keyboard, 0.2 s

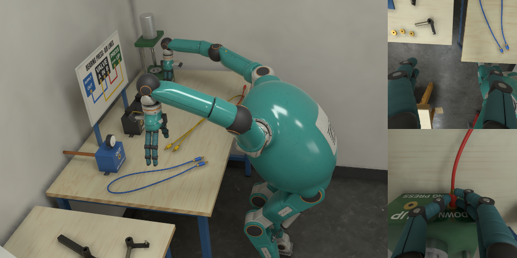R -248 1103 2129, -7 100 1, -21 0 -98, 5, tips 0 -11 144, 12 10 146, -12 12 147. L -194 804 1088, 0 100 0, 26 0 97, 126, tips 0 75 145, 12 -74 147, -12 -74 147. Base. Camera 1989, -5 56 83, 100 10 0

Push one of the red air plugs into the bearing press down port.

R> d4 s1 x5 thumb 0 -5 4 index 0 5 2 middle 0 4 2
